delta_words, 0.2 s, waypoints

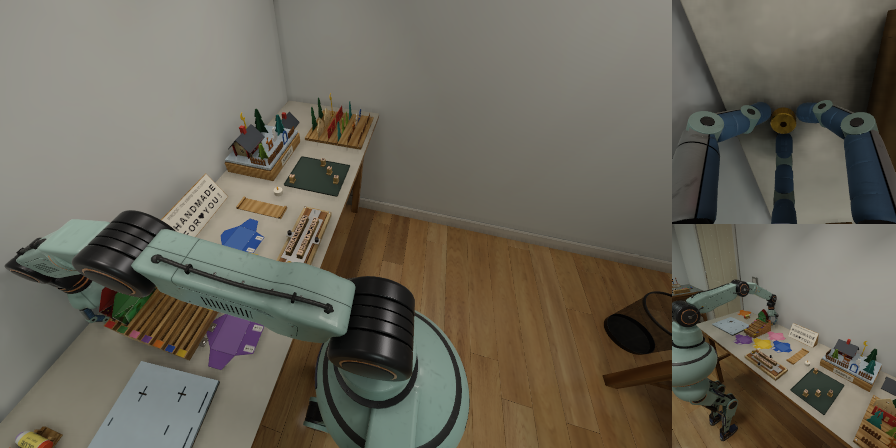R -617 714 282, -1 100 0, 58 1 -82, 29, tips 0 -23 146, 19 11 146, -20 12 146. Base. Head -73 51. Camera 728, 0 77 64, 100 0 0

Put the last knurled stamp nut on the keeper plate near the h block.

R down 2 close 8t500505500i498498501m503498501 B499500500 E500500
